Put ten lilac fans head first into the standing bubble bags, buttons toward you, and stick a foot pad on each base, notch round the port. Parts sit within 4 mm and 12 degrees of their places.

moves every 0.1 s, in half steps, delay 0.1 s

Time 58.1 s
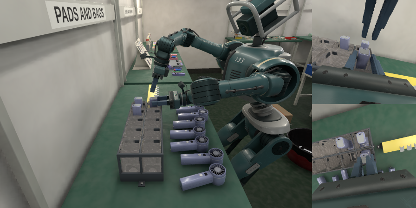C526 R492585456469595500501500600013e540535524 L493600456400507502502501600039e538560390

R500500500
hold
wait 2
L500500500500500500511
hold
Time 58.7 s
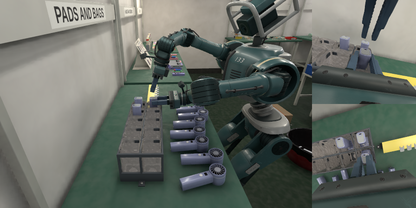C526 R492585456469595500501500600013e540535524 L493599456400507502502501600031e538559389

hold
hold
hold
hold
R501500514500500502515 L520498499
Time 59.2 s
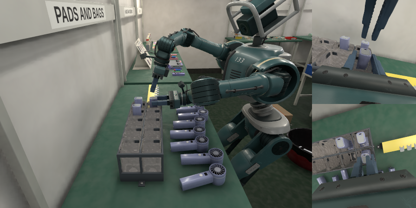C526 R492585456469595500501500600013e540535524 L493599456400507502502501600042e538559389

R500500529e502488528 L543494500500500498510
R501498547 L552494504501500494500
R502500561500500502500 L549500509501500485500e496496511
R502502571 L535510519500500475500
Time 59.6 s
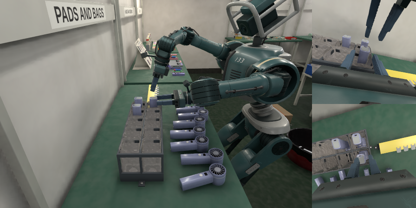C526 R493585462468595500501500600028e540533530 L500599456400509502502500600052e538560390

R501504576500500502500 L522514524501500467500
R503506575 L516518525500498463500
R503510575 L516520525499498461500
R503516575500500500500e516504568 L516520527501500461500e496496511
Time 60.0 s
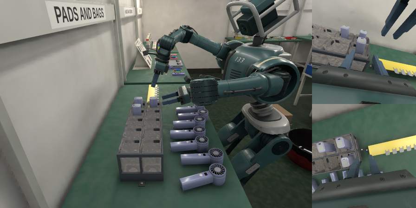C526 R493586477467594501501500600028e541533546 L506601461405531502502500600052e537560392

R503520573e517508566 L516518527502500463500
R502522571e519510563 L518516525500500463500
R502526571 L518518525499500461500
R502526571500502502500 L518518527501500461500
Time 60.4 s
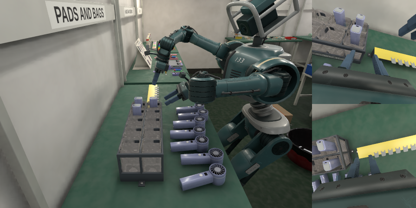C526 R494590493466594500501500600028e545534560 L510605466417556501501500600052e537559394

R504526573 L520518526502498463500
R504526571500500500500 L520518526502498463500
R502528571 L520516526501500461500
R502528571e533516552 L520516524499500461500
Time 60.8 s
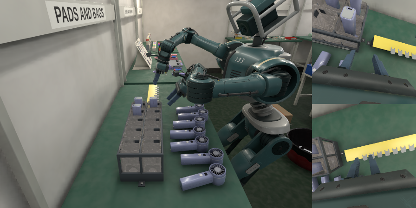C526 R495595509466594500502500600028e550538573 L514609472436577500500499600052e536561398

R504526571e534514550 L522514524500500463500e494504520
R504524571e536518549 L522514526502500463500
R504528571e535522545 L522514526502500463500
R502528569e537522543 L522514526500500463500
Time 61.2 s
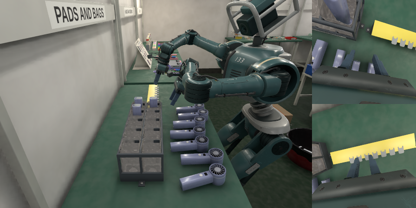C526 R496601524466594500502500600028e558542585 L519612477460592500499499600052e534562402

R504526569e538522540 L522512526500498463500
R504526571e540520538 L522510526502498463500
R502528571 L522510526502500463500
R502526571 L522510526502500463500
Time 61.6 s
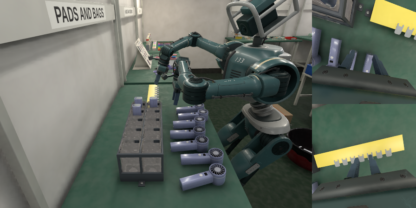C526 R497607539466594501502500600028e566547593 L524615483487599500498500600052e533566407

R502526571 L522510526500500463500
R503524567 L522510524500500463500
R503522559 L522508524500498465500
R502516543 L517506519502498471500
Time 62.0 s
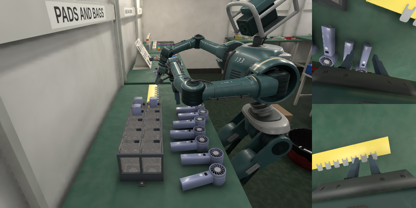C526 R498613554466594501502500600028e575552600 L529617488515599500498500600052e533571414

R500510529 L511504514502500481500
R501506514 L506502507500500492500
L502500502500500498500
hold
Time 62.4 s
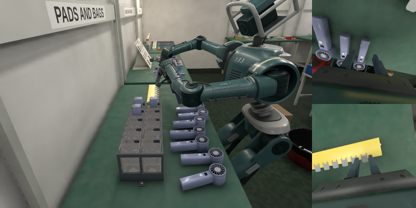C526 R498616561466594501502500600028e578554602 L531618491530595501497500600052e533574418

hold
hold
hold
R502512500 L500524498
R502522500 L500548498
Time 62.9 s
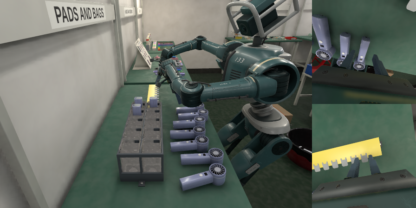C526 R498616561466594501502500600028e578555602 L531619491530595501497500600052e533575418

R502526500 L500564500
R500520500 L498568500
R500518500 L500556500
R500514500 L500538500e502512502
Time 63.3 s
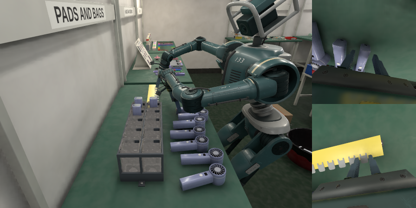C526 R498621561466594501502500600028e578556602 L531632491530595500497500600052e534580418

R500508500 L500520500
hold
hold
R500500500500500500488 L500500500500500500468
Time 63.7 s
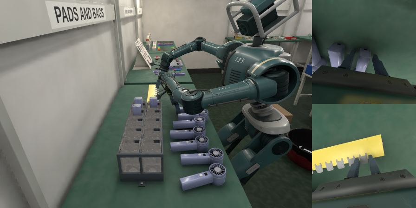C526 R498622561466594501502500600028e578556602 L531635491530595501497500600052e535582418

hold
R500500502
hold
hold
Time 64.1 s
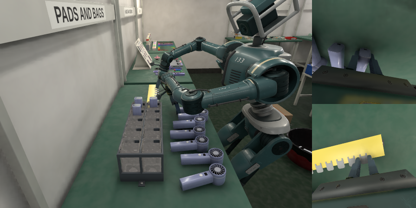C526 R498622561466594501502500600022e578556602 L531635491530595501497500600030e535582418

hold
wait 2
R502490502 L500480500500500508500
R502482502e504488501 L500458500500502518500
R501472494 L502434502502504526500
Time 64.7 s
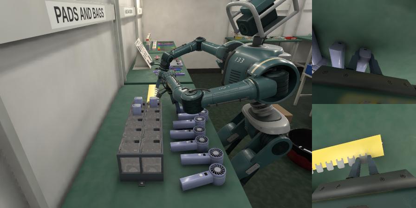C526 R499621561466594501502500600022e578556602 L531633491526597500498500600029e535581417

R499472486500498500500 L502418500503504532500
R494472473500496500500 L493408495502504536500
R489472461500496498500 L483404489502504536500
R485472454500494498500 L471400480502504534500
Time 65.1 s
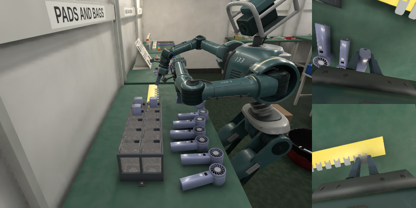C526 R498615557466594500500500600022e577554601 L531615490501600502501498600029e533570415

R484470448500494498500 L459398474502504534500e503428470
R484470446502494498500 L452400470504504534500
R485468446502494498500 L450400468504502534500
R484468446500494498500e467478471 L448402469502502534500
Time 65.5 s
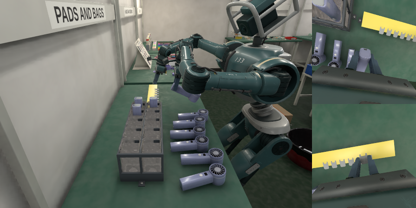C526 R494608545468595499495499600022e567549595 L520591484472596505505496600029e534553407

R486470448500494498500e468474468 L450400470501504533500
R484470448500492498500 L450400468501504533500
R484470446500492498500 L449398467504504534500
R484470446500494498500 L450400468504504534500
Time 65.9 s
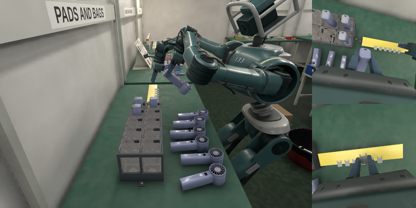C526 R491602535469595497491500600022e562545589 L510572478452587507508496600029e537545402

R486470448500494500500 L448398471502504534500e522460470
R486470448500494500500 L446412471502502534500e520468471
R484470448500494498500 L442426472503502538500e517482467
R484470446502492498500 L436454474503504538500e512502464
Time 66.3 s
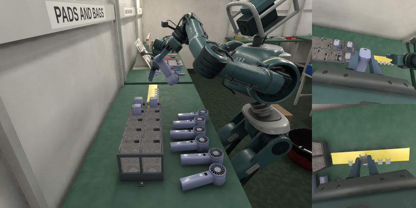C526 R487595524471595496486500599022e555542582 L499552472431572511512497599029e541537396

R484470446502492498500 L433480478503504538500
R484470448500494498500 L430504483503504538500
R484470450500494498500 L429520486505504538500
R488474456500494498500e482484457 L429528488504504536500
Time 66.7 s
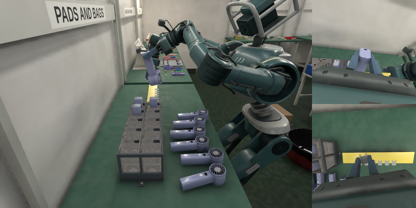C526 R484589512473596495481500598022e549539572 L484549468414549515516499599029e543540389

R489478460 L433528487502504534500
R491484471500498500500 L449522491500504529500
R496490482500498500500 L464516494501502520500
R498494492500498500500 L483508498502502510500
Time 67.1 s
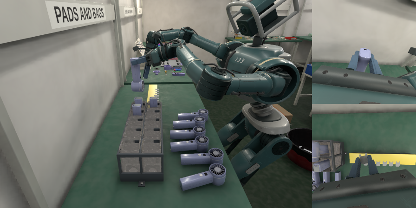C526 R481585505474596494478500598022e546536564 L471554466406527518519501598029e542550384

hold
L500500500500500500500
hold
hold
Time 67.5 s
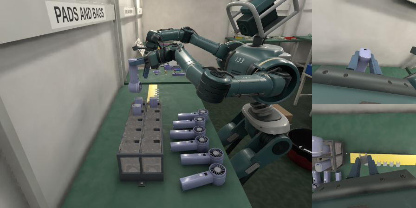C526 R481584504474596494478500597022e546536563 L470555465405525519520501598029e542552383

hold
B500502503
B500508510
B501516521
B502524531
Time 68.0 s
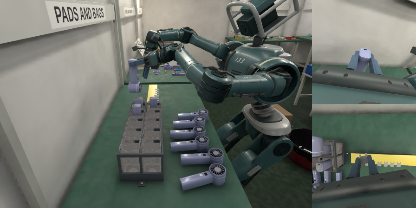C526 R481584502474596494477500597022e545536561 L470555463405525518518501598029e543552381

B502529537
B502530538
L502498500 B502527535
B502523530
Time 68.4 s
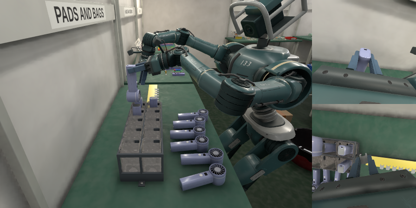C526 R478584475475596491467500594022e536536541 L471555435403525508508501600029e552552362

B502515520
B501507509
hold
hold
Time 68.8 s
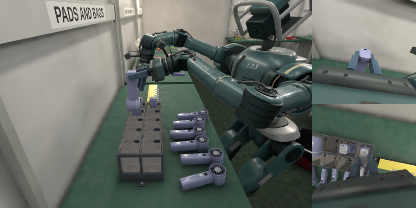C526 R478584458475596490461499592022e531536528 L474555418403525502502501600029e559552350

hold
hold
hold
hold
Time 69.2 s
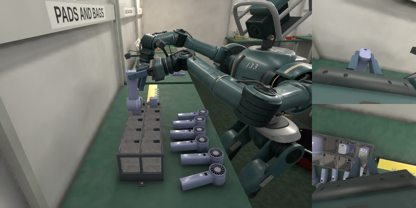C526 R478584459475596490461500592022e531536528 L474555419403525502502501600029e559552351

L500516500
L500534502
L500540502
L500532502
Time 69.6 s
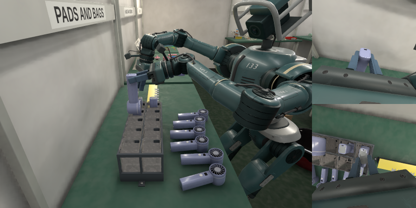C526 R478584459475596490461500592022e531536528 L474559419403525502502501600029e559554350

L500518502
hold
hold
hold
L500516498
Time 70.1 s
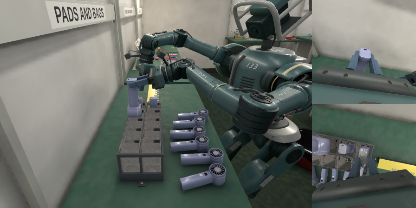C526 R478584459475596490461500592022e531536528 L474563419403525502502501600029e559557350

L500538498
L500562498e501530496
L500576498e501534496
Re500500500 L500580500e502540498
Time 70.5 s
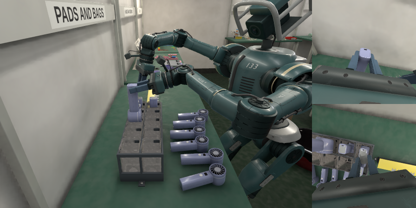C526 R478584459475596490461500592022e531536528 L474570419403525502502501600029e559561350

R499500496 L500580500e500544502
R497500480500506500500 L500582500e502546502
R496502458500512500500 L502578500e503544503
R494502431500520500500 L502562500e502530502
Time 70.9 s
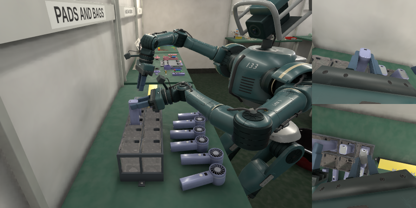C526 R478584457475596490462500593022e531536526 L474588419403525502502501600029e559570350

R490502414500526500500 L500542500
R490502404500528500500 L500528500
R490502402500530502500 L500522500
R490502404500530502500 L500512500
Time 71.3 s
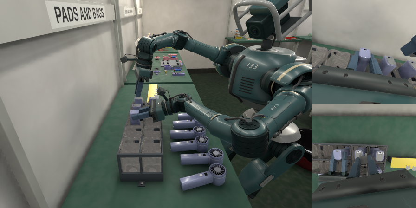C526 R476585440474596495479500598022e529536507 L474598419403525502502501600029e559576350

R490502410498526502500
R492500430498520500500
R495500452498514500500
R497500476
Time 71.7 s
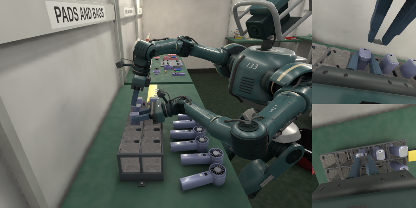C526 R474585422474596500498500600022e533540482 L474600419403525502502501600029e559577350

R499500494500502502500
R498500502
hold
hold
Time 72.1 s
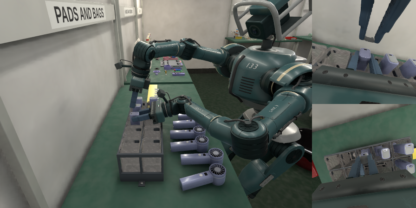C526 R473585419473596500502500600022e534542477 L474600419403525502503501600029e559577350

hold
R502516500500500498500
R506530501e494502510
R506534501
R506526501
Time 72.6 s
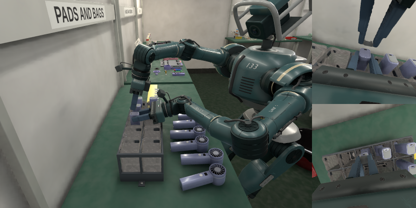C526 R474589419473596500501500600022e534542478 L474600419403525502503501600029e559577350

R504524499
R502516500500500500510
R500508500500500500505
hold
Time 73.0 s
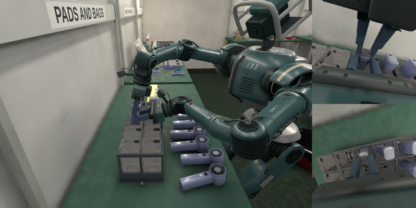C526 R475593419473596500502500600027e533543480 L474600419403525502503501600029e559577350

R500496500
R500492500
R500492500
hold
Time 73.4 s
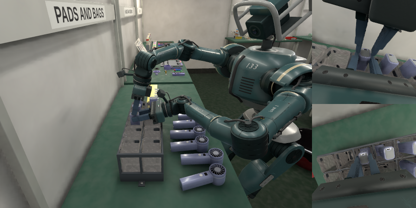C526 R475593419473596500502500600027e533543480 L474600419403525502503501600029e559577350

hold
hold
R494500499500500500486
R488502501
R490506500
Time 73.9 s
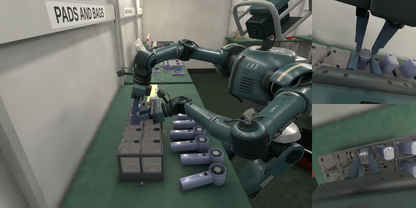C526 R474592419473596500502500600022e533543479 L474600419403525502503501600029e559577350

R494510499
R498514498
R500514500
hold
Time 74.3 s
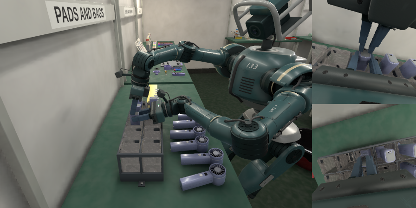C526 R473593419473596500502500600013e533545478 L474600419403525502502501600029e560577350

R498514500 L500500500
hold
hold
R498494500
R498474500
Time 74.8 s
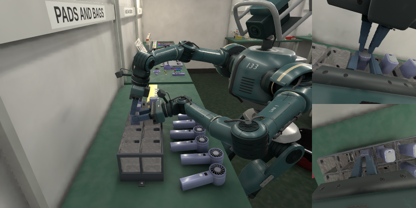C526 R473593419473596500501500600013e533545478 L474600419403525502503501600029e559577350

R500456500
R502456500 L500500500498500500510
R500474500 L500500500
L500502500500500500500
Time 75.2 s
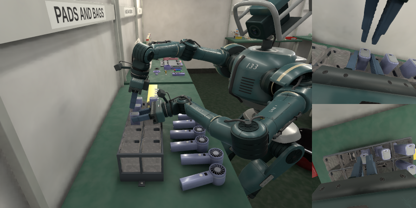C526 R473586419473596500501500600013e534542476 L474600419403525502503502600039e559577350

R500498500
hold
L500500500500500500492
hold
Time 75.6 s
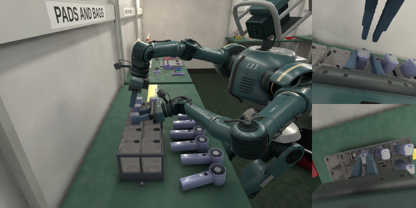C526 R473585419473596500502500600013e535542476 L474600419403525502503501600039e559577350

hold
hold
L500500500500500500511
hold
hold
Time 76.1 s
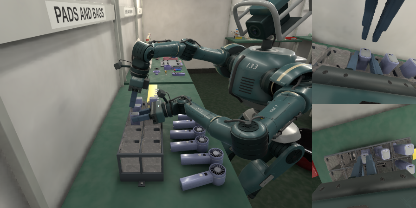C526 R473585419473596500502500600013e535542476 L474600419403525502503501600034e559577350

hold
hold
hold
R503500522500500500515 L516494500
R507500550500500502500e475472578 L535488500500500500510
